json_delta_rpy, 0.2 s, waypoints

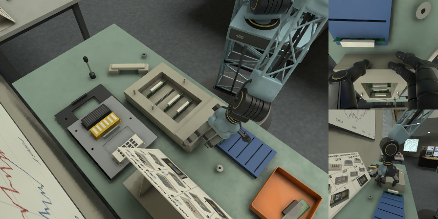R 648 20 67, -6 -33 -94, 96 -28 4, 49, tips 0 -50 176, 30 41 178, 0 22 174, -30 126 155. Base. Camera 1115 101 899, -46 -30 -84, -50 87 -3

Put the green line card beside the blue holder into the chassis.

{"arm": {"position": {"x": -3.2, "y": -11.6, "z": -1.1}, "rotation": {"roll": -0.6, "pitch": 0.3, "yaw": 0.8}, "grip": 0.30, "thumb": {"thumb_x": 0.0, "thumb_y": 3.9, "thumb_z": 0.6}, "index": {"index_x": 0.0, "index_y": 0.1, "index_z": 0.0}, "middle": {"middle_x": 0.0, "middle_y": 1.8, "middle_z": 1.3}}}
